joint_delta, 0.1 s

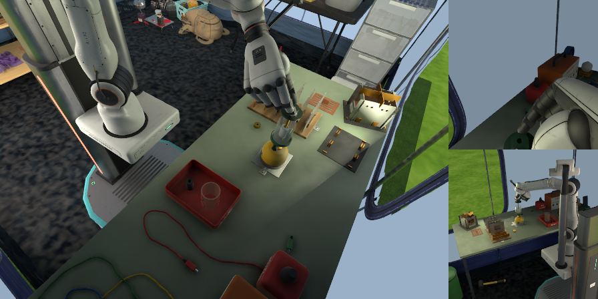R joints -33 -5 109 -73 70 118, 623 161 260, 59 22 -78, 35 -94 0, 11, tips 21 44 176, 22 91 178, 10 64 90, -15 60 80, -31 59 72. Torso joints 368. Base. Camera 697 -363 684, -27 54 -80, 84 54 7

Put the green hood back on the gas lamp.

R497505506496496513489t501513497i502487496m500499500r500500500l501500500 B500500500
